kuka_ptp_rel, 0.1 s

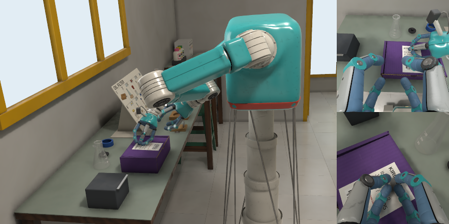R joints 49 20 -66 79 49 -39 141, 498 46 83, 34 60 -72, 36 -79 -49, 11, tips 0 -13 123, 14 0 123, 0 11 122, -12 0 122. L joints 69 35 -101 139 8 -109 -106, 365 127 203, 81 0 -59, 42 -70 58, 44, tips 0 29 123, 29 0 123, 0 -28 123, -29 0 123. Torso joints 559. Base. Camera 57 1446 685, 20 -93 -31, -98 -19 -8

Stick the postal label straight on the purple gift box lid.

R: PTP_REL {A1 0.18, A2 0.17, A3 0.24, A4 0.55, A5 -0.04, A6 -0.50, A7 0.26}
R: GRIP(13.9)
L: PTP_REL {A1 0.00, A2 -0.07, A3 0.01, A4 0.03, A5 0.00, A6 -0.12, A7 0.01}
L: GRIP(44.0)
